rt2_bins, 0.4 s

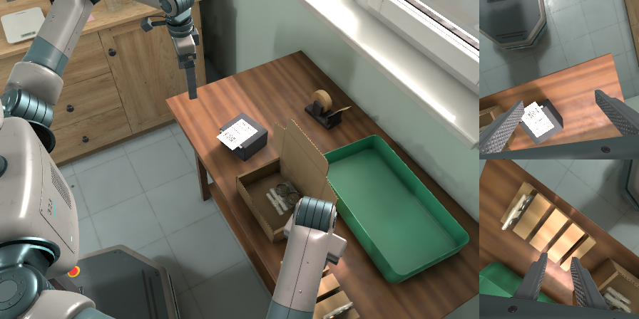R 674 -252 120, 17 4 -98, -62 78 -8, 42. L 504 330 257, 0 0 -100, 0 100 0, 128. Camera 384 -560 1035, 18 57 -80, 95 -30 0

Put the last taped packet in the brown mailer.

0 137 60 125 126 153 51 171 128 128 128 128 128 128 0
